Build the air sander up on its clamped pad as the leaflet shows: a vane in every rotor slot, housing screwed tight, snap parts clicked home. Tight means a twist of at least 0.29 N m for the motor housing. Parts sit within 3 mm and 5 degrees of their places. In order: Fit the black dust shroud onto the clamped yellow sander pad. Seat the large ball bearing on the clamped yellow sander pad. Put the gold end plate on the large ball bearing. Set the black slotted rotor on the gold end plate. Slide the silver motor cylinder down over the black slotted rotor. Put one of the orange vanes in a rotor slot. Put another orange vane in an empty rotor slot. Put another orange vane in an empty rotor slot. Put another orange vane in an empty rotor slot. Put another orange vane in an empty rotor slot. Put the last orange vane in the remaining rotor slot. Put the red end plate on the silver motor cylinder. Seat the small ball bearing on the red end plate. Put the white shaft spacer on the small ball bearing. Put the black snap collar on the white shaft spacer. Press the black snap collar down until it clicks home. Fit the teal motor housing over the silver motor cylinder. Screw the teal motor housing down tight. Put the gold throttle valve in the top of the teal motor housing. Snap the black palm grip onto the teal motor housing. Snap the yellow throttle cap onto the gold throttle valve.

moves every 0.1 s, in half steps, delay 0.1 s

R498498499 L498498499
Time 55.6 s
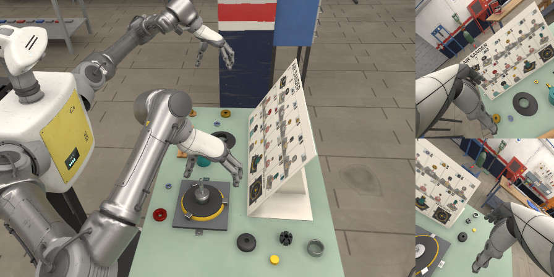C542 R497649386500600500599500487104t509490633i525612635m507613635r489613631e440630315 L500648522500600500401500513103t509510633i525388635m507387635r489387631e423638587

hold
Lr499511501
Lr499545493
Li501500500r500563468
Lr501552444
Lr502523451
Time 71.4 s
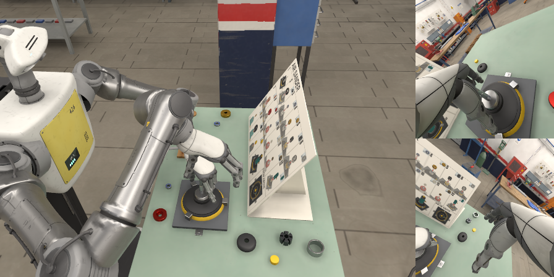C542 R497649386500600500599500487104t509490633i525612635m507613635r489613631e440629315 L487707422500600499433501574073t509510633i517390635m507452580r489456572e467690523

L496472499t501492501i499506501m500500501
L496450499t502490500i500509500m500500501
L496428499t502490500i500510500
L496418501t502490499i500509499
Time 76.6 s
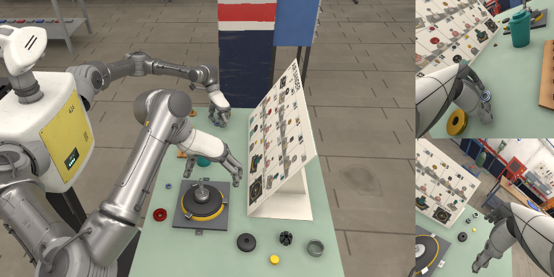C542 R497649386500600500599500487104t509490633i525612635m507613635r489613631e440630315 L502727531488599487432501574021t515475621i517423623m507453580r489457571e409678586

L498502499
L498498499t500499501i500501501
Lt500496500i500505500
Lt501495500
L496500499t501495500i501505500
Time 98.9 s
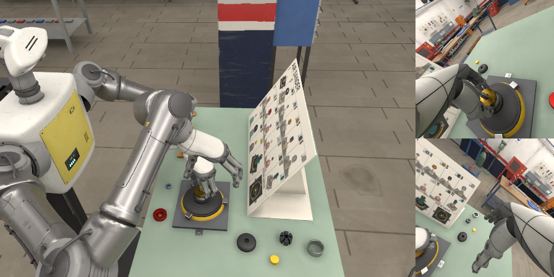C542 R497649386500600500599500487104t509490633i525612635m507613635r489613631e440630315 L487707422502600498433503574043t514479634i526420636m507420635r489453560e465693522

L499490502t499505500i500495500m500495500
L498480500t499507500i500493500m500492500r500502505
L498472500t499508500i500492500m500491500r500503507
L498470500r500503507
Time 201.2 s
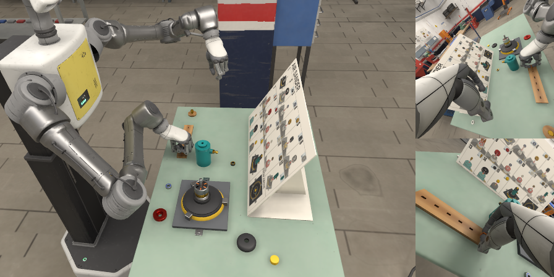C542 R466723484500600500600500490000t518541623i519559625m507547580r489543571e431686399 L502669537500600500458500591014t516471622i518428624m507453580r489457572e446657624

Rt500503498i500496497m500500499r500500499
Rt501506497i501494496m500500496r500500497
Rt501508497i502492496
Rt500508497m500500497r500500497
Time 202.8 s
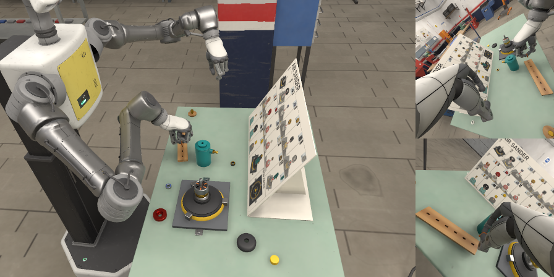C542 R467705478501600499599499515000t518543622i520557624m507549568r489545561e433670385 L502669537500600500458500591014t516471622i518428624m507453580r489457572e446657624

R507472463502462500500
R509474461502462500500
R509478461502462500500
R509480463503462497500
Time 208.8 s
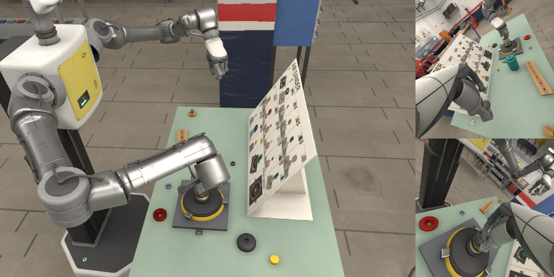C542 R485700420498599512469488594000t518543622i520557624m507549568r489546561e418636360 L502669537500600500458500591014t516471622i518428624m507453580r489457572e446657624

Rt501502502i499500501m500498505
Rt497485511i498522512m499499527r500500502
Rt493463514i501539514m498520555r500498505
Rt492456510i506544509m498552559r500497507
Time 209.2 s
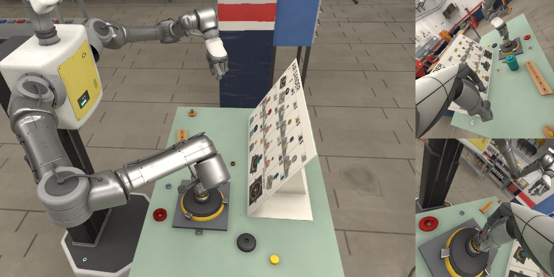C542 R485700420498599512469488594000t518542625i519562628m507545577r489546561e418635360 L502669537500600500458500591014t516471622i518428624m507453580r489457572e446657624

Rt492455502i506529500m500566542r500497508
Rt495465497i505516496m501557523r500499506
Rt498485496i502510497m502538505
Rm501510499
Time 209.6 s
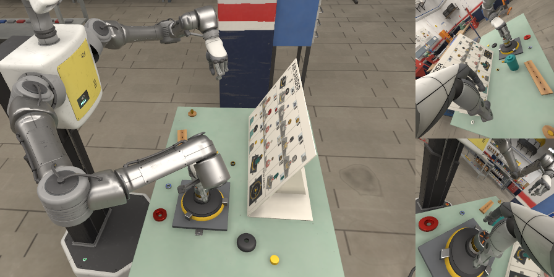C542 R484700421498599512469488594092t510496635i524604637m506604636r489543570e418636360 L502669537500600500458500591014t516471622i518428624m507453580r489457572e447658624

R492488502t500501500i501504499m500497500
R493474504t501507500i501499499m500490500
R496458501t502511501i500495499m500488500
R500442500t502511500i500492499m500489500
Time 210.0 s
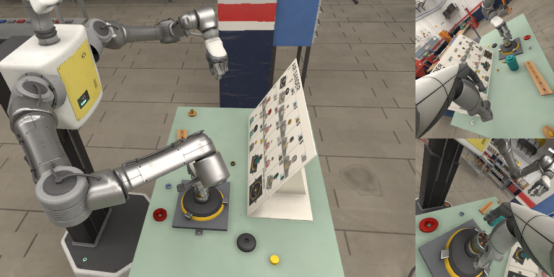C542 R484698420498599512469488594098t509494634i526608636m507608635r489543571e418635360 L501669537500600500458500591014t516471622i518428624m507453580r489457572e446657624

R496434499t502510500i500491499m500489500
R485442498t502510500i500490500m500489500
R472464495t501505500i500494500m500495500
R456492490498498500500t501504500i500494500m500495500e476484485
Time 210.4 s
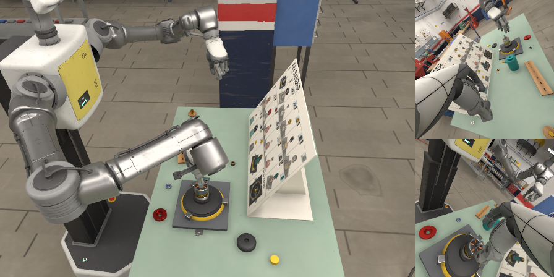C542 R483685420498599511469488594068t512509634i525595635m507592635r489543571e416629359 L502669537500600500458500591014t516471622i518428624m507453580r489457572e447657624

R443518486496496501500t500501500i500499500m500499500
R430542483496494499500t500505500i500497500m500497500r500500499
R423558480494494500500t500501500m500499500r500501500
R423566480493494498500t500503500m500499500
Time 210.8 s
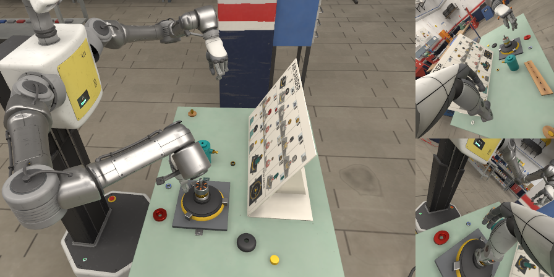C542 R470691417498600508466492594061t512513634i525591635m507589635r489543571e407627354 L502669537500600500458500591014t516471622i518428624m507453580r489457572e446657624

R428572483493494498500t500499500i500498500r500500501
R441570488494494500500
R457562492t500499500e486514495
R474546496498498500500
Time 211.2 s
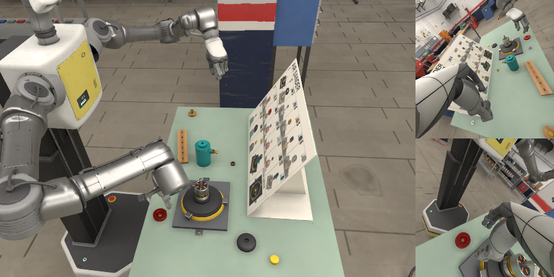C542 R456706413499600503462496593060t512513634i525589635m507589635r489543572e398630350 L501669537500600500458500591014t516471622i518428624m507453580r489457572e446657624

R487532497
hold
R498502500
hold
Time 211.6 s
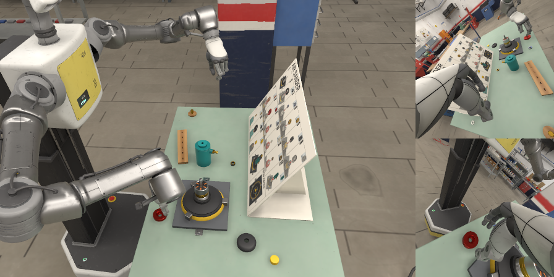C542 R454712412499600503462497592060t512513634i525589635m507589635r489543572e396632350 L502669537500600500458500591014t516471622i518428624m507453580r489457572e446657624

hold
R492516500
R487534497
R486540495
R489536497
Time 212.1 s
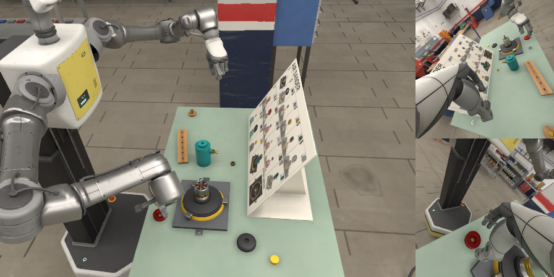C542 R453715412499600503462497592060t512513634i525589635m507589635r489543572e396634350 L502669537500600500458500591014t516471622i518428624m507453580r489457572e446657624

R489532499
R492526500
R496514499
hold
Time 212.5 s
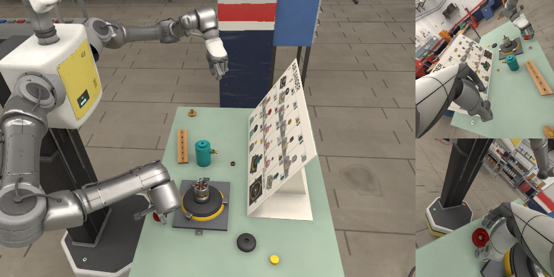C542 R451723411499600503462497592060t512513634i525589635m507589635r489543572e396637350 L502669537500600500458500591014t516471622i518428624m507453580r489457572e446657624

Rt501503500i500496500m500497500
Rt501507500i500493500m500493500
Rt502510500i500490500m500490500
Rt502512500i500490500m500490500
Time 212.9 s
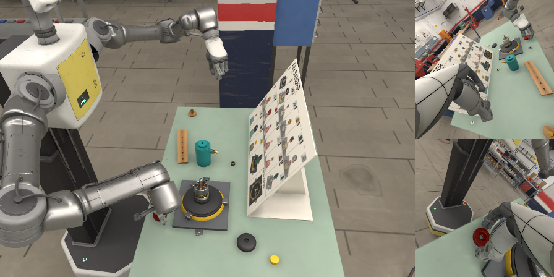C542 R451723411499600502462497592057t513514634i525587635m507587635r489543572e396637350 L502669537500600500458500591014t516471622i518428624m507453580r489457572e446657624

Ri500496500m500495500
Rt500503500i500497500m500497500
Rt500503500i500499500r500500499
R497502503t500509499i500496500m500496499r500500497
Rt501514498i499494499m500494498
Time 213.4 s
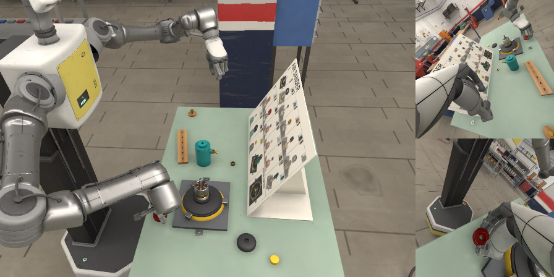C542 R451723411499600502462498592042t513519634i525577635m507577635r489543571e396637350 L502669537500600500458500591014t516471622i518428624m507453580r489457572e446657624

Rt501514497m500495498r500500497
Rt501516497i499493498m500493498r500500497
Rt501515497r500500497
Rt501515498i500493499r500500497
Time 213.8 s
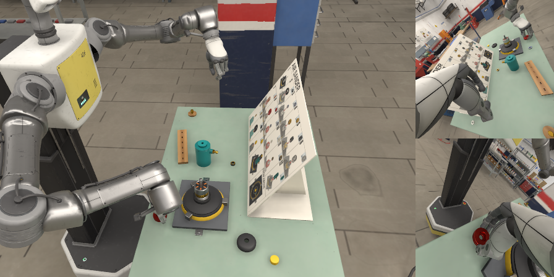C542 R451723411499600502462498592039t514520634i525576635m507576635r489543567e396637350 L502669537500600500458500591014t516471622i518428624m507453580r489457572e446657624

Rt501515498r500500497
Rt501515498r500501497
R496498501t501516498r500501497
R496490501t501516498
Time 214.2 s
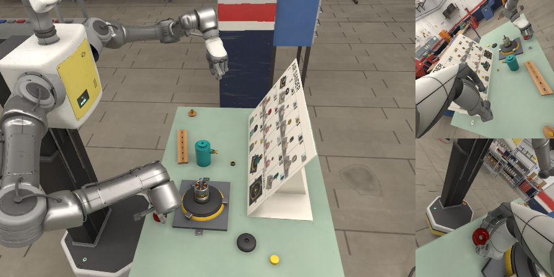C542 R451723411499600502462498592039t514520634i526576635m507576635r489544563e396637350 L502669537500600500458500591014t516471622i518428624m507453580r489457572e446657624

R498480500t501513498i499494499m500495499r500501498
R500470502t501511498i499495499m500496499
R503458503t501511498r500501499
R507444504t501511498m500495499r500502499
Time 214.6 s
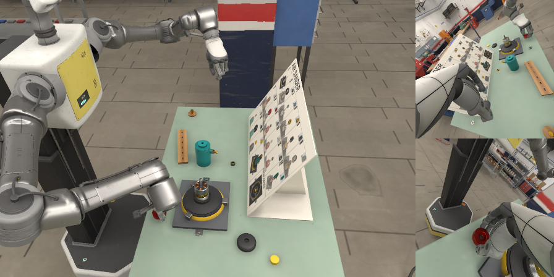C542 R451719411499600503462497592040t514521634i526576636m507576635r489545561e395635349 L502669537500600500458500591014t516471622i518428624m507453580r489457572e446657624

R516430506t501511499e511468501
R529420509t501511499e522468507
R547416515500500500500t501511498e536478512
R561420522t501513497i499493498m499494498e552488518
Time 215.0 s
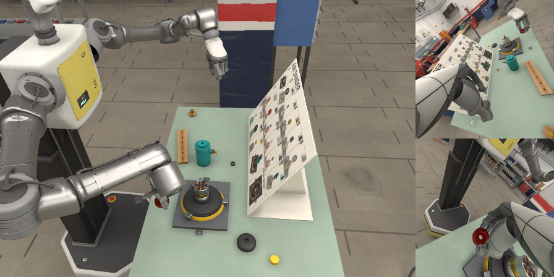C542 R455706412499600503462497592040t514521634i526577636m507576636r489547560e396629350 L501669537500600500458500591014t516471622i518428624m507453580r489457572e446657624

R572430523t501515497m499493498e562496526
R581438525t501511499i499494499m500495499e574502531
R579450526t501511498m500495498e573504535
R570462524t501511498e568502534
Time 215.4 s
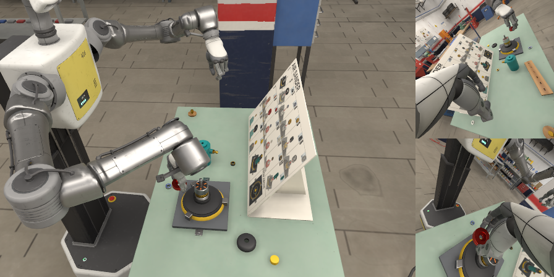C542 R473689418499600503462497592040t514521634i526577635m507576636r489547560e408627354 L502669537500600500458500591014t516471622i518428624m507453580r489457572e446657624

R558476518t501513498i499493499m500494498e558502533
R547490515t501511499i499494499m500495499
R532504511t501512498
R516514506t501511498
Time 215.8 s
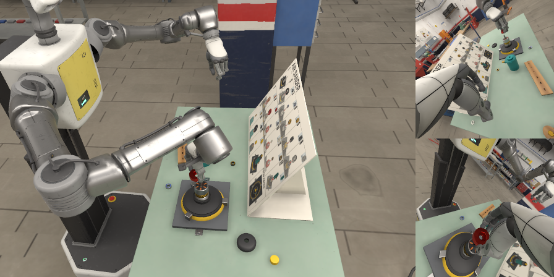C542 R485685421499600503462497592040t514521634i525576636m507576635r489547560e420627361 L502669537500600500458500591014t516471622i518428624m507453580r489457572e446657624

R505514503t501511498
Rt501511498
Rt501511499
Rt501511499
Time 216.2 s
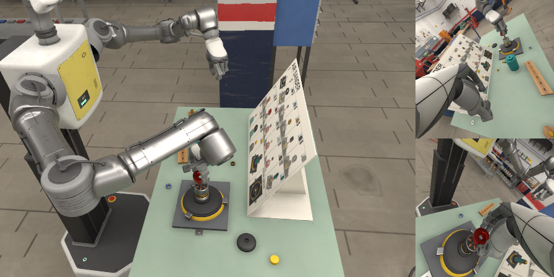C542 R487688422499600503462497592040t514521634i525576636m507576636r489547560e422629363 L502669537500600500458500591014t516471622i518428624m507453580r489457572e446657624

Rt501511498
R498502500
R500506500
R500508502t501511498
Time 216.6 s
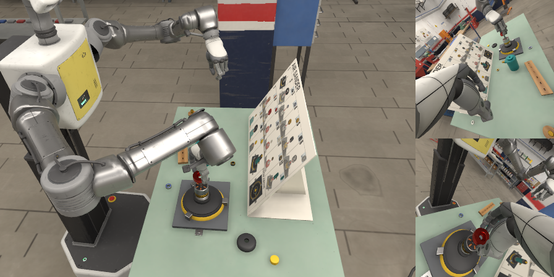C542 R487688422499600503462497592040t514521634i525576636m507576636r489547560e422629363 L502669537500600500458500591014t516471622i518428624m507453580r489457572e446657624

R499508502t501511499
R496508501t501511499
R496508501t501511499
R498510500t501511498
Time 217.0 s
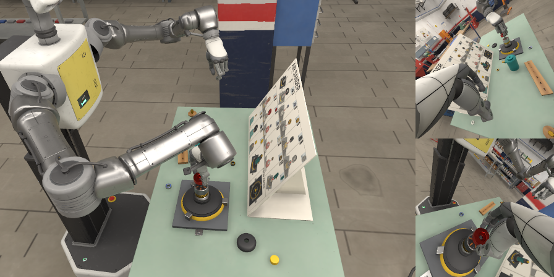C542 R487690422499600503462497592040t514520634i525576636m507576636r489547560e422630363 L502669537500600500458500591014t516471622i518428624m507453580r489457572e446657624

R498510500t501511498
R498510500t501511498
R498508500t501511498
R496508499t501511498
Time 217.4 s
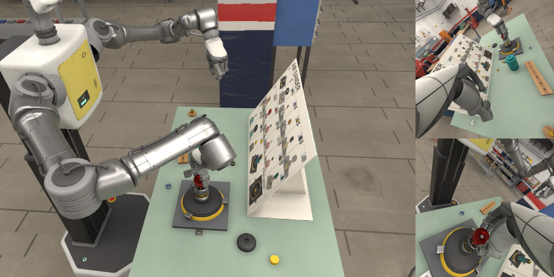C542 R487693422499600503462497592040t514521634i525576636m507576636r489547560e423632363 L502669537500600500458500591014t516471622i518428624m507453580r489457572e446657624

R496508499t500511498
R498510500t500511499
R498510500t500511499
R498508500t500511498
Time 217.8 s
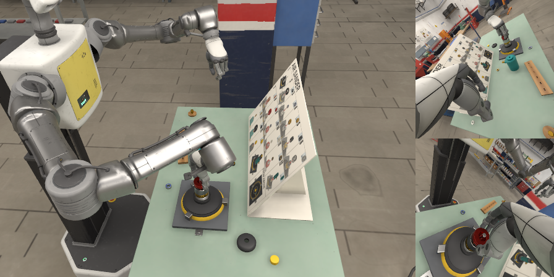C542 R487695422499600503462497592040t514520634i525576636m507576636r489547560e423633363 L502669537500600500458500591014t516471622i518428624m507453580r489457572e446657624

R498508500t500511498
R498506500t500511498
Rt500511498
Rt500511498
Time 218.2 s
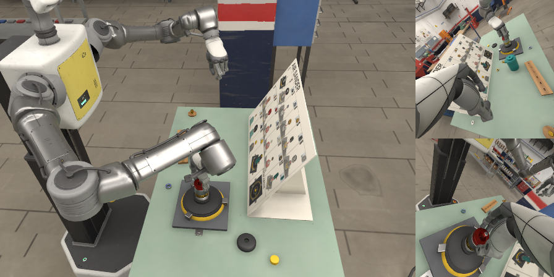C542 R487697422499600503462497592040t514520634i525576636m507576636r489547560e423634363 L502669537500600500458500591014t516471622i518428624m507453580r489457572e446657624

Rt500511498
Rt500511498
Rt500506499i500497499m500497499
R498500500t500501500i500499500m500499500
Rt500499500i500501500m500501500
hold
R498498500t500499500i500501500m500501500
R498496500i500502500m500502500
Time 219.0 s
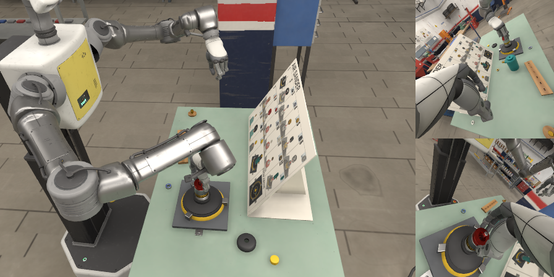C542 R487697422499600503462497592042t513519634i526577636m507577636r489547560e423634363 L502669537500600500458500591014t516471622i518428624m507453580r489457572e446657624

R498490500t499496500i500505500m500505500
R496480501t499494500i500509500m500509500r500498505
R496472501t499492500i500510500m500511500r500497507
R498468499t499495500r500497507
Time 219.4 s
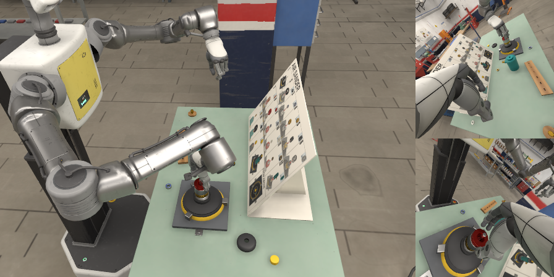C542 R487695422499600503462497592055t513514634i526585636m507585636r489546563e423634363 L502669537500600500458500591014t516471622i518428624m507453580r489457572e446657624

R498474500t500499500r500499506
R498486500
Rr500500503
hold
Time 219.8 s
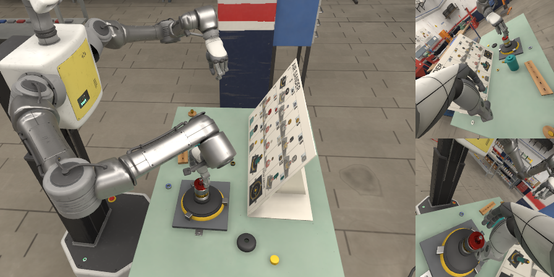C542 R487691422499600503462497592062t512511634i526590636m507590636r489544570e422631363 L502669537500600500458500591014t516471622i518428624m507453580r489457572e446657624

hold
Ri500501500m500499500
Rt499495501i498506501m499490497
Rt498488501i495514501m498471482
Rt497482499i493518499m499463462
Rt498484498i493514497m501471452
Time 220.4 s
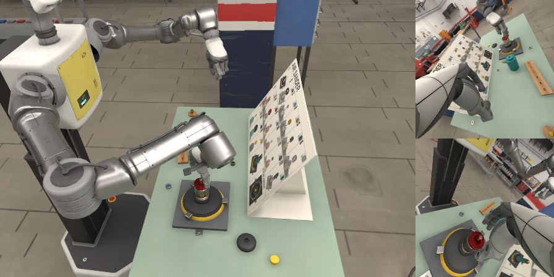C542 R487691422499600503462497592065t511506635i523598637m505576630r489544571e422631363 L502669537500600500458500591014t516471622i518428624m507453580r489457572e446657624

hold
Ri498503499
Rm500499495
hold
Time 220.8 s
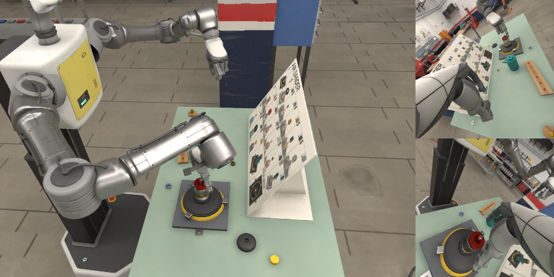C542 R487691422499600503462497592073t509490633i517612634m506547582r489544571e422631363 L502669537500600500458500591014t516471622i518428624m507453580r489457572e446657624

Rm500500499
R496490501t501505501i500497501e505488503
R494472501t502508501i500494501e502482501
R487460507t502510501i500491501
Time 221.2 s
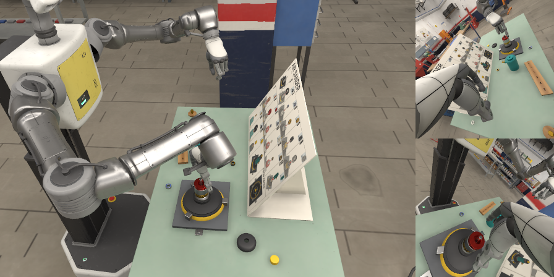C542 R487691422499600503462497592073t509490633i516612634m506547580r489544571e422630363 L502669537500600500458500591014t516471622i518428624m507453580r489457572e446657624

R476466518499500502500t502510500i500490500
R462484530496500507500t502510499i500490500
R449508542495500512500t502509496i500490497
R437532551493500514500t502509493i500490494
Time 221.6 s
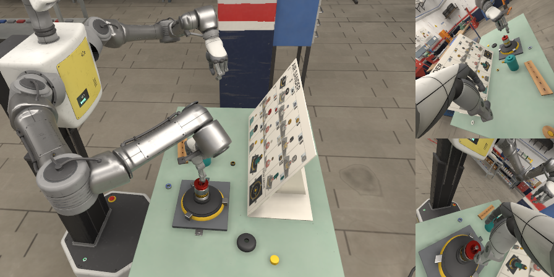C542 R484684425498600502462498592054t511503634i517600636m506547580r489544571e421627362 L501669537500600500458500591014t516471622i518428624m507453580r489457572e446657624

R430550557492500517500t502509491i499490491e510518506
R429562555493500514500t502509492i500491491e510524508
R436572549496500509500t502510495i500491494e508538508
R446578540500500506500t501508498i501491498e506542507
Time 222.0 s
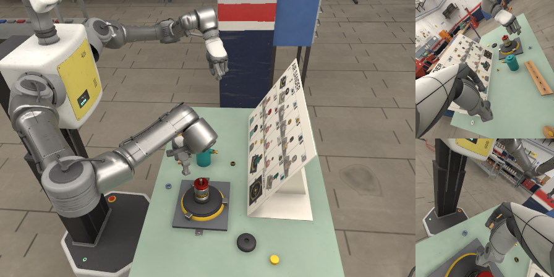C542 R468694437486599495462499593032t514517624i516584626m506547580r489544571e422630363 L502669537500600500458500591014t516471622i518428624m507453580r489457572e446657624

R460580529t501506499i500497499
R475570517i501496500
R487550507t499496502i500498500
R495530503i501494499m500500499r500500499
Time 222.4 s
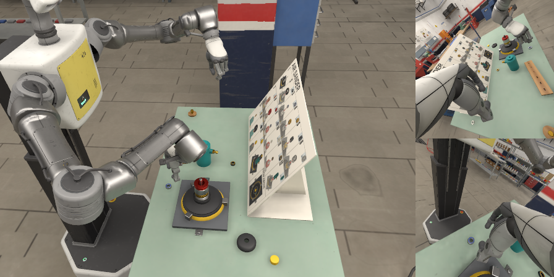C542 R459711444483598494462499593020t516525622i517577623m506547580r489544571e423639364 L502669537500600500458500591014t516471622i518428624m507453580r489457572e446657624

R498512500t500501500i500499500m501500500r500499500
Rt501504498i500499500r500499500
Rt501509497i500496499m500500498r500500499
Rt501503499i500501500m499500500r500501500
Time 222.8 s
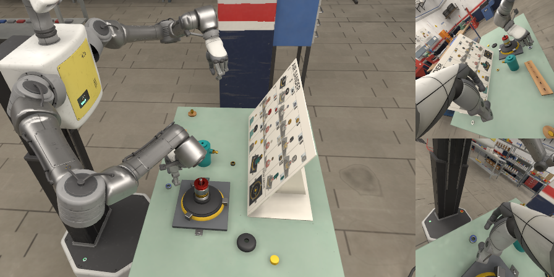C542 R459715444483598495462498593020t515524623i518574623m507547580r489543571e423642364 L502669537500600500458500591014t516471622i518428624m507453580r489457572e446657624

R494506500
R486524495r500500501
R482536494
R484538494
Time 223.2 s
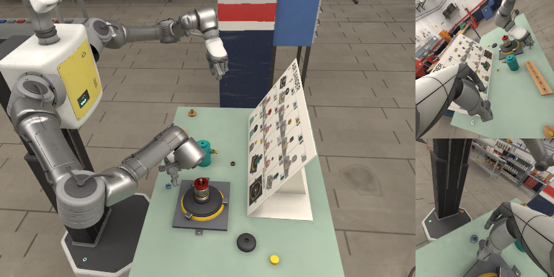C542 R458718444483598495462498593017t516528622i518574623m506547580r489544571e422643364 L502669537500600500458500591014t516471622i518428624m507453580r489457572e446657624

R486536495
R491528496
R494518500
R498512500
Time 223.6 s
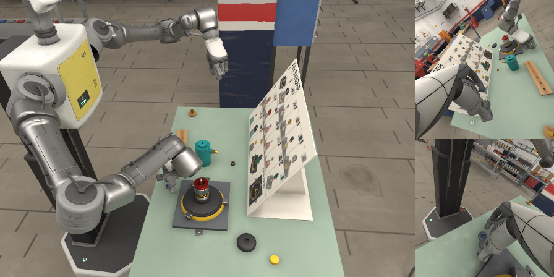C542 R456725443483598495462498593017t516527622i518574623m506547580r489543571e420648364 L502669537500600500458500591014t516471622i518428624m507453580r489457572e446657624

R498508500e505498503
R498504499e505496503
hold
Rt500499501
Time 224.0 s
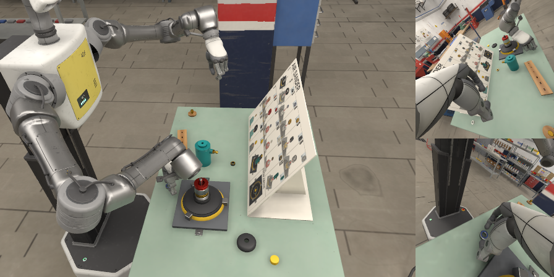C542 R455727443484599495462498593017t516528621i518574623m506547580r489543571e421647364 L501669537500600500458500591014t516471622i518428624m507453580r489457572e446657624

Ri499500501
Rt500499502
R498500499
Rt500502501i500498501
R498500499t501505500i501495500
hold
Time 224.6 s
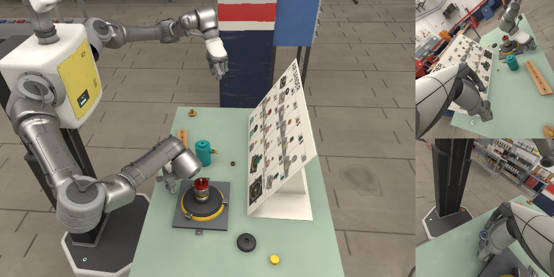C542 R455727443484599495462499592016t516528622i517574624m506547580r489543571e421647364 L502669537500600500458500591014t516471622i518428624m507453580r489457572e446657624

Rt501505500i501495500
Rt501505500i500495500
Ri500495500
Rt500501500i500499500
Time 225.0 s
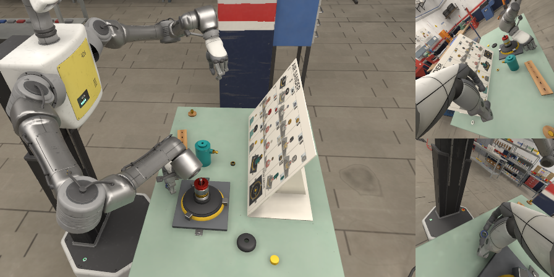C542 R455727443484599495462498593008t517534622i518569624m506547580r489543571e421647364 L502669537500600500458500591014t516471622i518428624m507453580r489457572e446657624

Rt500504499i500496498m500500499r500500499
Rt500508497i501492496m501500497r500500497
Rt501510496i502489495m501500496
Rt501510497i502490496r500500497
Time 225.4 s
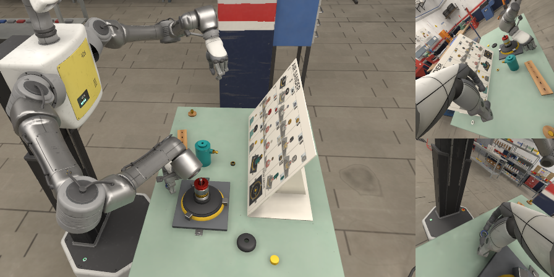C542 R455727443484599495462498593006t517535622i518567623m507547578r489543570e421647364 L502669537500600500458500591014t516471622i518428624m507453580r489457572e446657624

Rt501510497m500500497r500500497
Rt500510497m500500497r500500497
Rt500510497m500500497r500500497
Rt500510497m500500497r500501497
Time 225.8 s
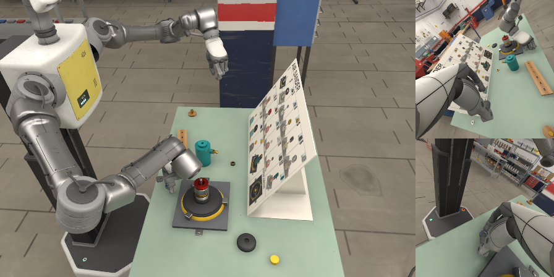C542 R455727443484599495462498593005t517536622i519567623m507547574r489543566e421647364 L502669537500600500458500591014t516471622i518428624m507453580r489457572e446657624

R498496500t500510497m500500497r500501497
R498492500t500510497m500500497r500501497
R498486500t500510497m500501497
R498480499t500510497r500501498
